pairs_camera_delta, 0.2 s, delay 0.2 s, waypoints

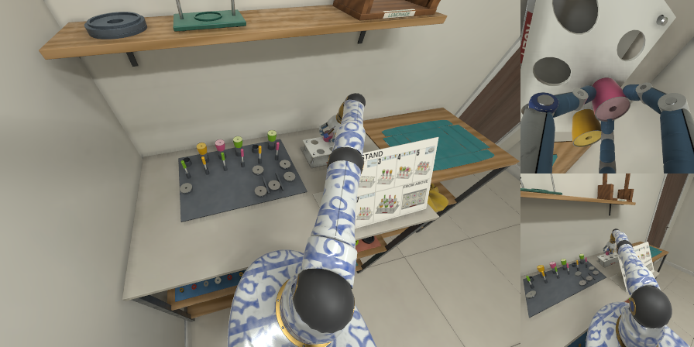R 335 -185 1018, -6 29 95, -26 -93 27, 39, tips 0 -24 146, 24 16 146, -26 15 146. Base. Head -14 50. Camera 764, 0 -64 -77

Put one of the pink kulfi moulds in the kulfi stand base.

position x=+0 y=+0 z=-1 rotation rx=-0.1 ry=-0.1 rz=+0.1 grip=+3 thumb thumb_x=+0 thumb_y=-2 thumb_z=+0 index index_x=+1 index_y=+1 index_z=+0 middle middle_x=-1 middle_y=+0 middle_z=+0 | base forward=+0 left=+0 turn_left=+0.0 | head pan=-0.3 tilt=-0.3
